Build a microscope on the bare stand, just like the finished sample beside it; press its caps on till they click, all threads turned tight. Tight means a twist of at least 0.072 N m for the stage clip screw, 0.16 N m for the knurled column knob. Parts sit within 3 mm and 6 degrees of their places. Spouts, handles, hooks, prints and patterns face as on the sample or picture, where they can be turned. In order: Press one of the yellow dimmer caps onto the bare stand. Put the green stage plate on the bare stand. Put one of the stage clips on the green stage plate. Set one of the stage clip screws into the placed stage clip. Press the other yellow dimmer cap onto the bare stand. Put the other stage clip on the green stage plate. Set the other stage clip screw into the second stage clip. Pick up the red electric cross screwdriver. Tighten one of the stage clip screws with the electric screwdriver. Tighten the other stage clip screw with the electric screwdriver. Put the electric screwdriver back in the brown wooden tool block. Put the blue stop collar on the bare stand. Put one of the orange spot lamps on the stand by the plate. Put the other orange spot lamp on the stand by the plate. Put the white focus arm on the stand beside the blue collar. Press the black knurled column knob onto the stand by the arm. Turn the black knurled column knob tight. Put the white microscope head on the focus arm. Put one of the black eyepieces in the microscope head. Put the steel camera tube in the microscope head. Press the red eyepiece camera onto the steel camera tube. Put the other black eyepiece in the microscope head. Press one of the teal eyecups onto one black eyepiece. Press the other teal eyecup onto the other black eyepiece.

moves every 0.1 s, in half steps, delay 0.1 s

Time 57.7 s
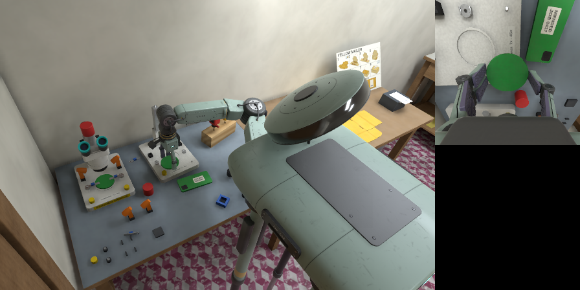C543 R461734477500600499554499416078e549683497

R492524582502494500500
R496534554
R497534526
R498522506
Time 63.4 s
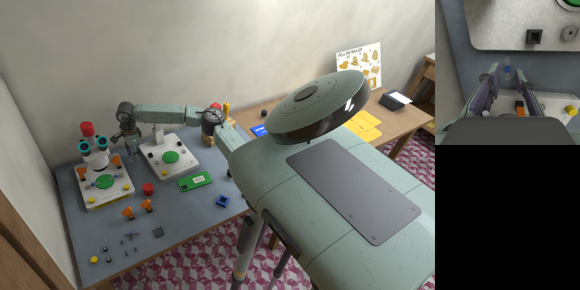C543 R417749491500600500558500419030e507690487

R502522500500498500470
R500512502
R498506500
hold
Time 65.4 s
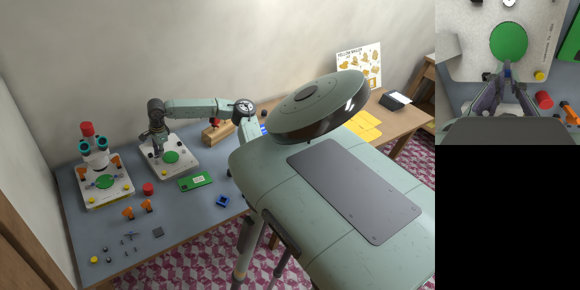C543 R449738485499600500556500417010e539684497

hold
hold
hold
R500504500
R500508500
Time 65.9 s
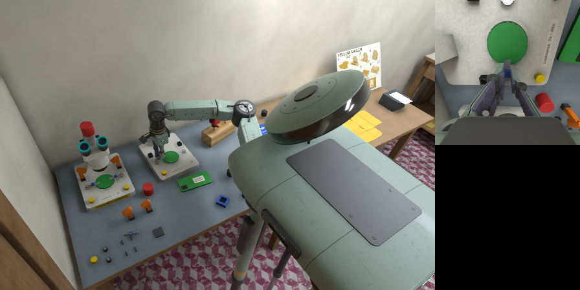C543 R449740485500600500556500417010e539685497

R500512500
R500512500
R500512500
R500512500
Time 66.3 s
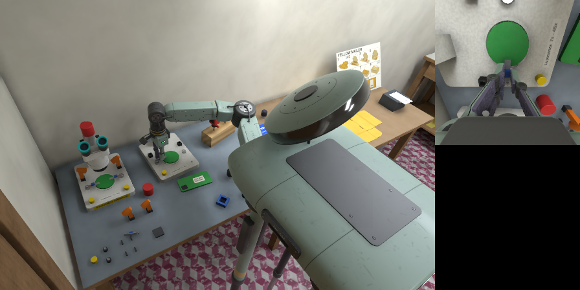C543 R449742485500600500556500417010e539686497

R500512500
R500512500
R500510500
R500506500
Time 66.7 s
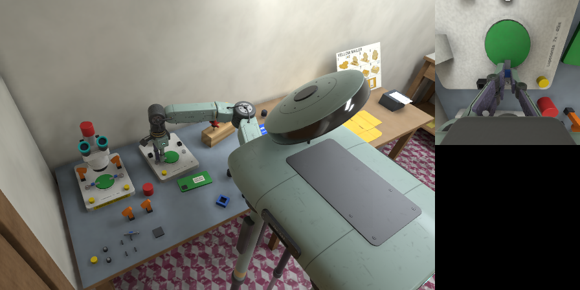C543 R449744485500600500556500417010e539687497

R500498500
hold
hold
hold
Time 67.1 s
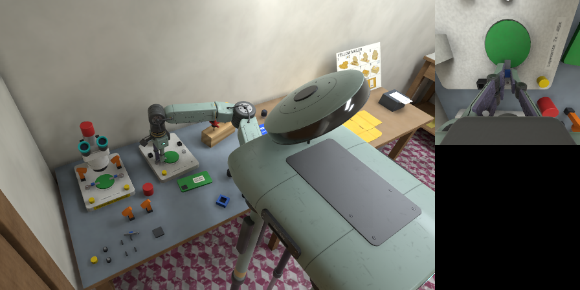C543 R449744485500600500556500417010e539687497

hold
hold
R500500500500500500513
hold
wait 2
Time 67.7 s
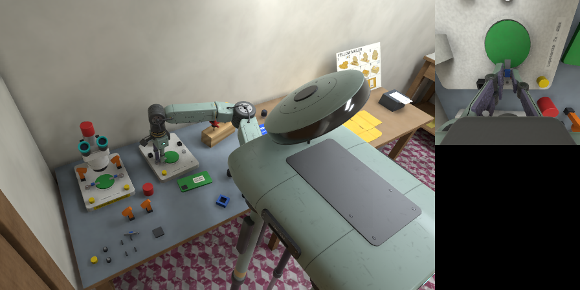C543 R449744485500600500556500417019e539687497

hold
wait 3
R500478500
R498456494502498500503
R489436471502486500500
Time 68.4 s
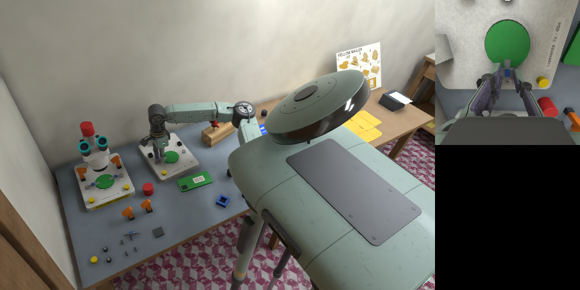C543 R449743485500600499556500417023e539687497

R480432445500472500500
R472442419500464500500
R466460404500462500500
R463476396500462498500
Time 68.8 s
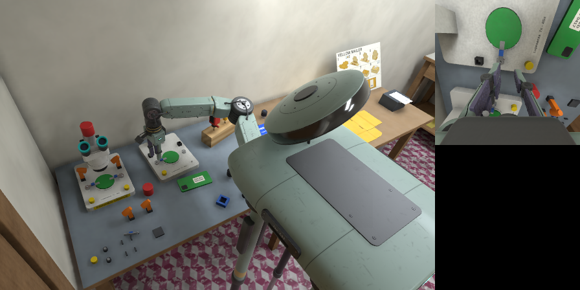C543 R445729472500600501571501430026e531679494

R461482390498462498500
R461488388500462500500
R461492392500462500500
R461494390500462500500
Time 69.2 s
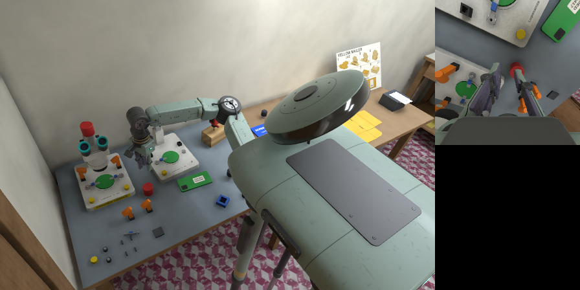C543 R437725450500600501588500452026e515677488

R461496392498462500500
R461500390498462502500
R461502390498462502500
R461504392500462500500
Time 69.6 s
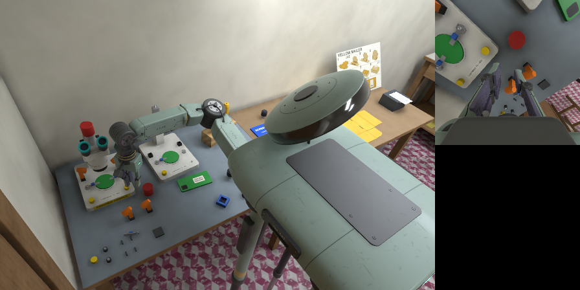C543 R430725430500600500597500475026e503676482

R461506390500462500500
R461508390500462500500
R461512392500462502500
R461520392498460502500
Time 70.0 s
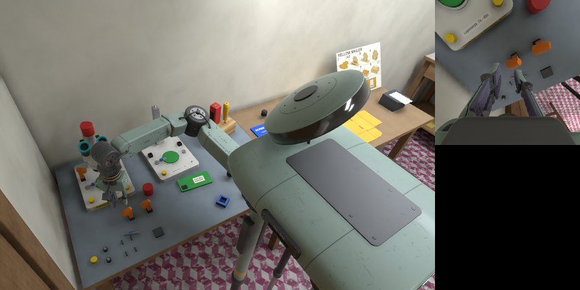C543 R422726407501600501600499502026e487677469

R463528396498462502500
R466544406500466500500
R471554423500472500500
R482556451500482502500
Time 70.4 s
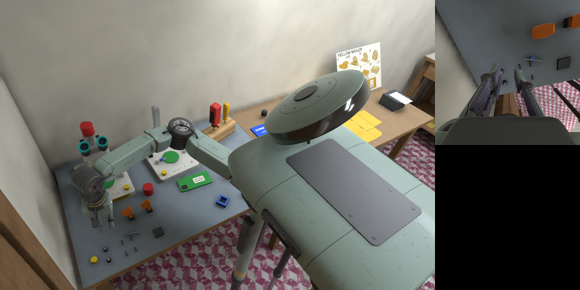C543 R414733384501600501595499531026e472682449

R493544480
R498526496
hold
hold
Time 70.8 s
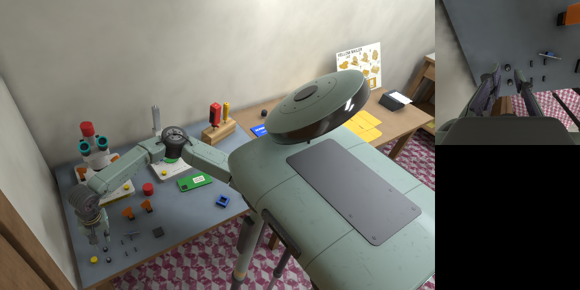C543 R412741379500600501593500536026e470685448

hold
R500512502
R502524504
R502534504
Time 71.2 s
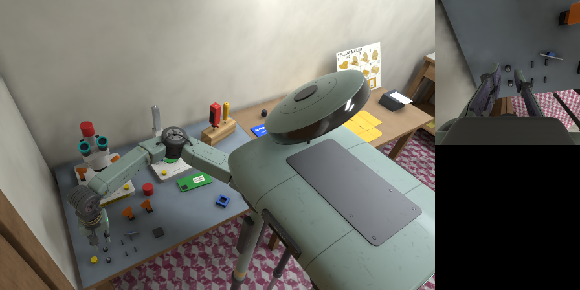C543 R412743379500600500593500536026e470685448

R500530502
R500526500
R500520500498500500482
R500512500
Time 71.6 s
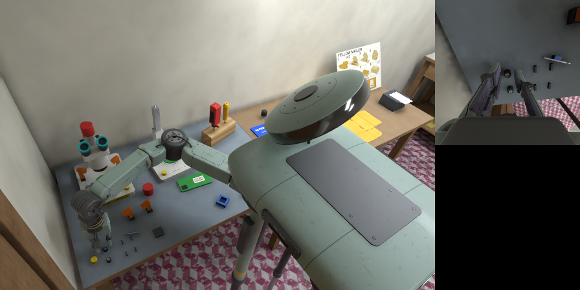C543 R412749380500600500593500536026e470688449

R500506500
hold
hold
R500502500500500500497
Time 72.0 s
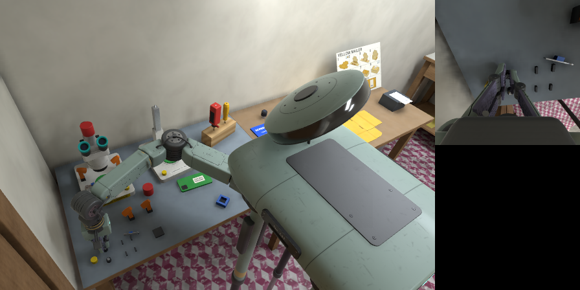C543 R412750379500600500593500536006e470689449

hold
hold
hold
R500500500502500498517
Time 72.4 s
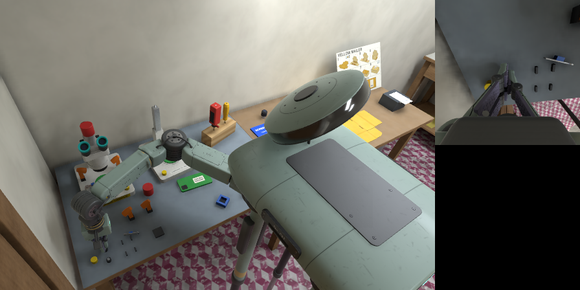C543 R412750379500600500593500536000e470689449

hold
R502500500
hold
R500502502
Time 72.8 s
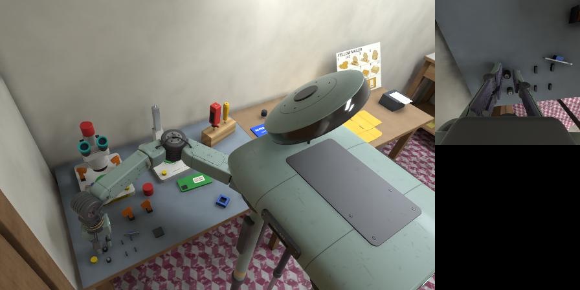C543 R413750379501600500593499536023e470689449

R498504500
hold
R500502500
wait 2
R500500500500500500485
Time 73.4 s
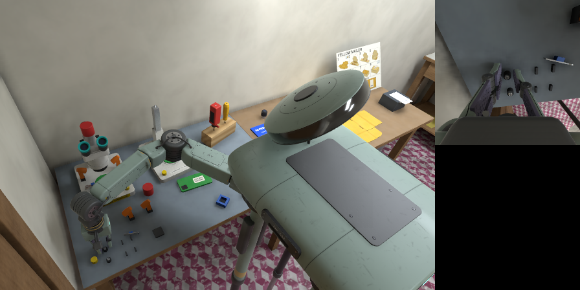C543 R412750380500600500593499536023e470689449

hold
R500498500
hold
hold
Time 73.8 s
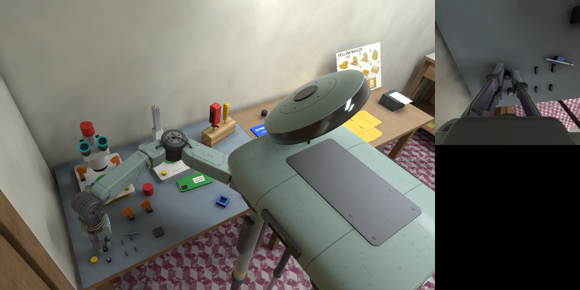C543 R412750380500600500593499536009e470689449

hold
hold
R500500500500500500497
hold
hold
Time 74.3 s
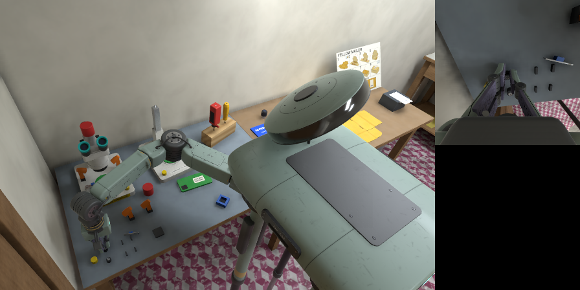C543 R412750380500600500593499536008e470689449

hold
hold
R500482500
R502460504500498500500
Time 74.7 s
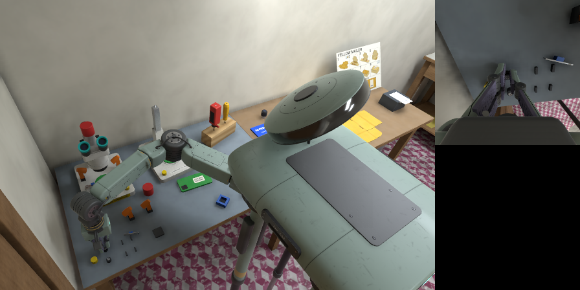C543 R412750380501600500593499536008e470689449

R503438520500490500500e509478512
R508428542500480500500
R515434567500472500500
R520444587500470500500
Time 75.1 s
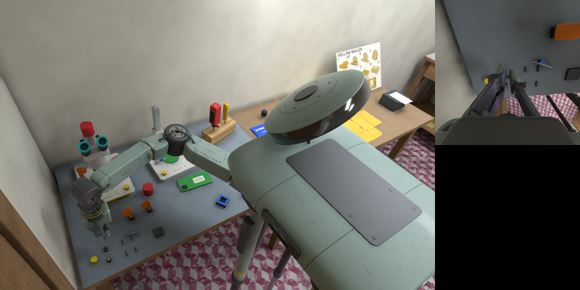C543 R414737386500600500589500545008e472685452

R527456601500468498500
R529468601500468498500
R533476606502468498500
R535482608502468498500
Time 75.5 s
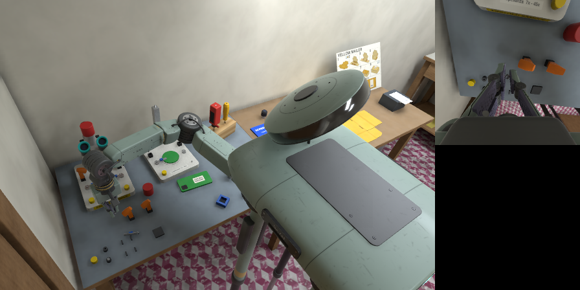C543 R420728409500600501575500566008e486681469

R535488604500468498500
R535492608500468500500e575482557
R537496608500468500500e580480554
R537496606502470498500
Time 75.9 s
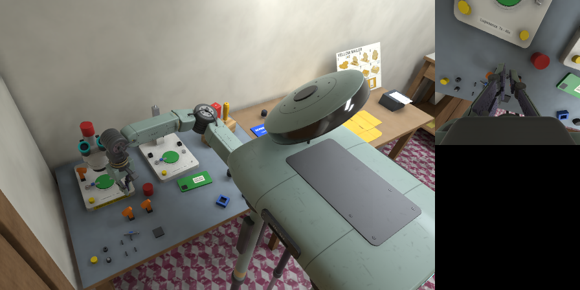C543 R426726429500600501560500580008e497680479

R535500606500468498500
R535504610500468500500
R535506608500468500500
R535508608502468500500
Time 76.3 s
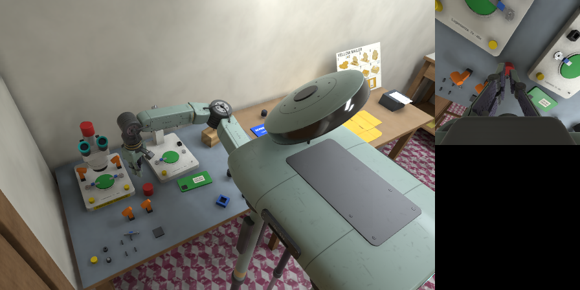C543 R435726454500600500538500593008e516682490

R531514606502468498500
R529522605502468498500
R526534595502472500500
R520544581500476500500
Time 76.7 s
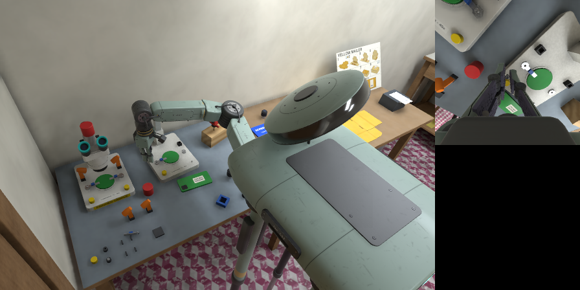C543 R441731475500600501516499599008e527686495

R512546555500486500500
R505540526
R502524508
hold
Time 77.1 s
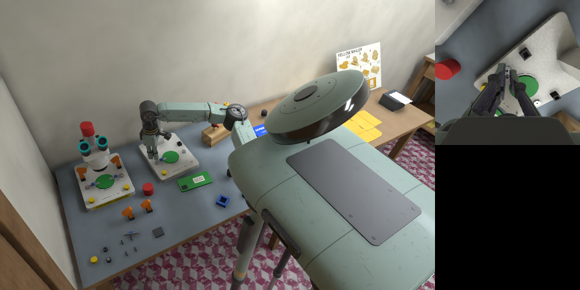C543 R443739482500600501510499599008e531691496

hold
hold
R500502498
R500506498
R500510498
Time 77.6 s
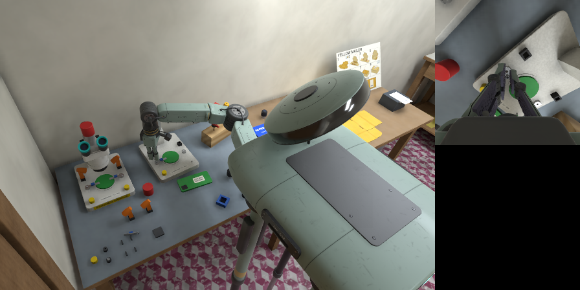C543 R443739482500600501510499599008e531691496

R500512500
R500512500
R502512500
R502512498
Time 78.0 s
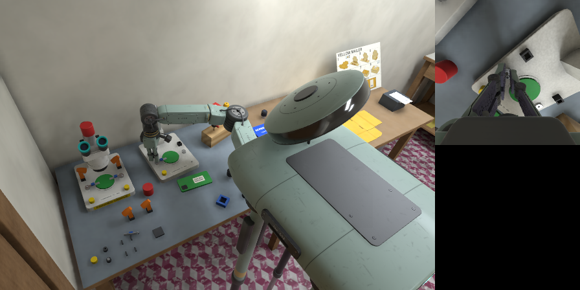C543 R443742482500600501510499599008e531692496

R500512498
R500512500
R500512500
R500508500
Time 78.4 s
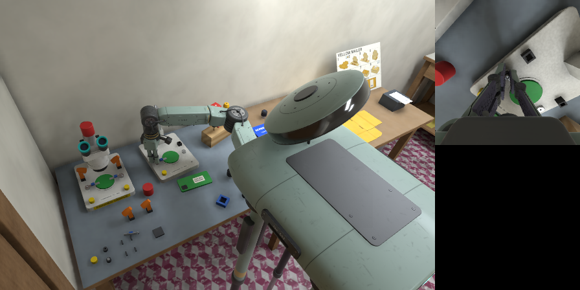C543 R443744482500600501510499599008e531693496

R500500500
hold
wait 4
R500498500500500500513
hold
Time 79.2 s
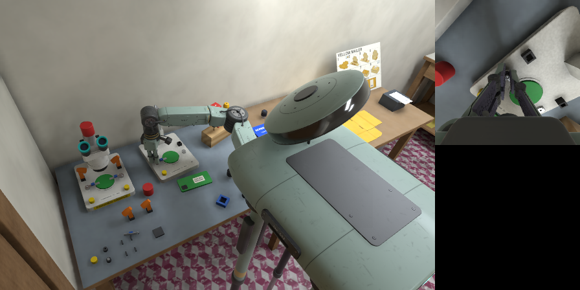C543 R443744482500600501510499599008e531693496

hold
hold
hold
hold
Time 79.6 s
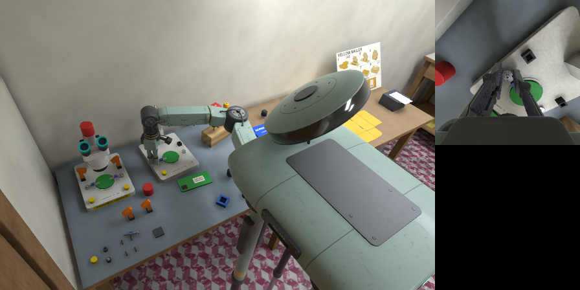C543 R443744482500600501510499599021e531693496

R500482498
R498464490500500500519
R492452464
R485452437
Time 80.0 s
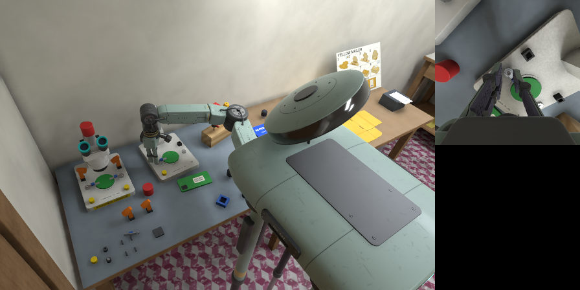C543 R442738479500600501511499599025e530690496

R478462415
R474472401
R473482395
R473486397
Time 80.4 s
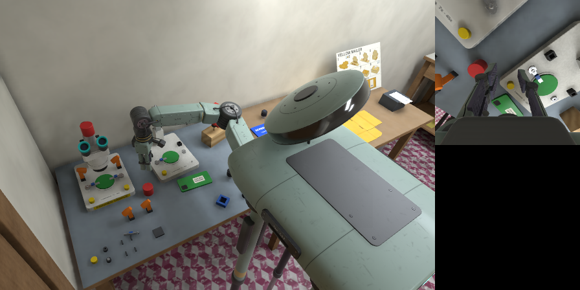C543 R438732462500600501510499599040e523686494

R470488401
R467488398498502500500
R466486404
R470484417
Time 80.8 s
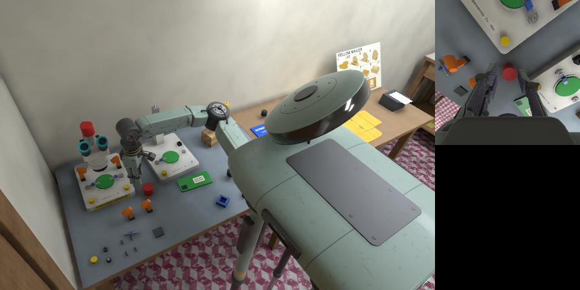C543 R432729441500600501511499599040e510683488

R477486437
R482490457500500500500
R491494478
hold
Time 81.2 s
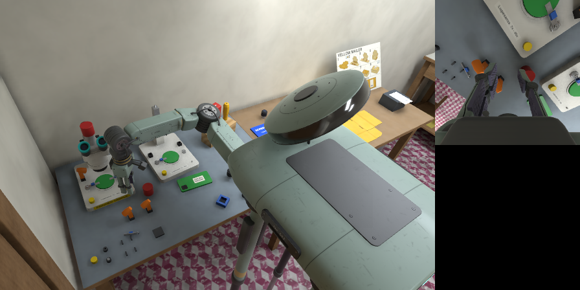C543 R427726429500600501511499599040e500680481

hold
R500500502
B499500500
B491501497
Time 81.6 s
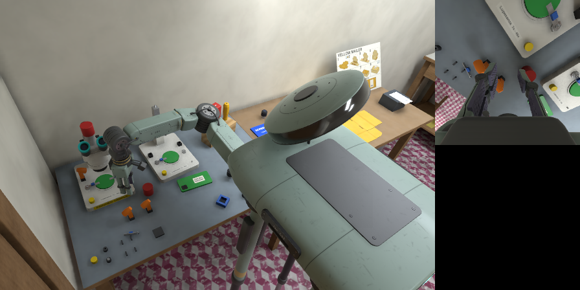C543 R427726429500600501511499599040e499680480

B479501494
B470502491
B472502492
B484501495
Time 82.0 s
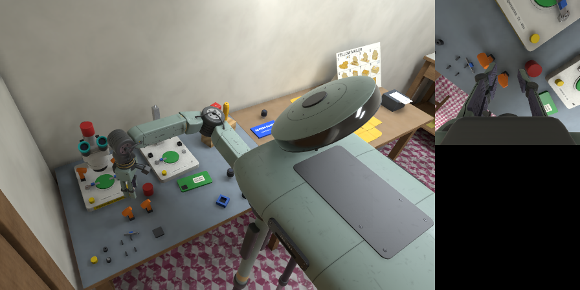C543 R433726424500600501513499599040e504680475

hold
R498504504
hold
hold
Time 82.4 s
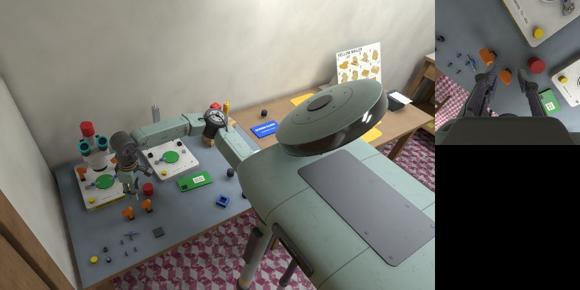C543 R434726423500600501514499599040e507680472

hold
hold
R491500482
R480500459
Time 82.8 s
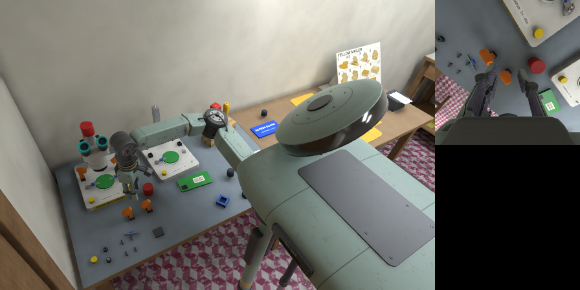C543 R433726422500600501514499599040e506680472

R465502430
R456502414
R449504398
R449506398500502500500
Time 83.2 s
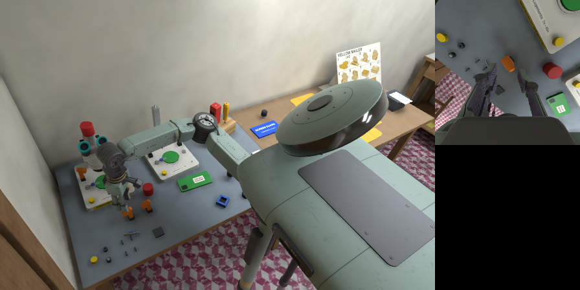C543 R426727407501600501514499599040e497679464

R449508396
R447510393
R449518398
R448528400
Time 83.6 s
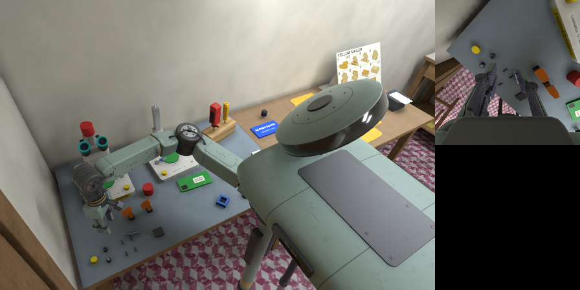C543 R415729386501600501515499599040e483679447

R454544412
R465558430500502502500
R478560457
R489548481
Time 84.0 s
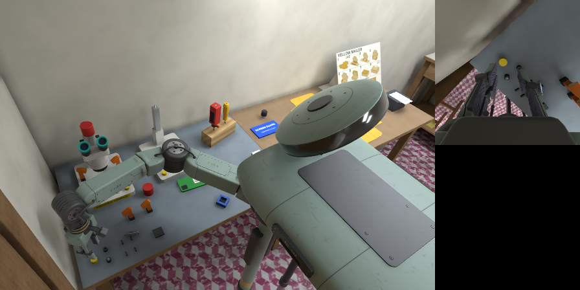C543 R407738369501600501515498599040e473683430

R496526498498500502500
hold
hold
R502514502
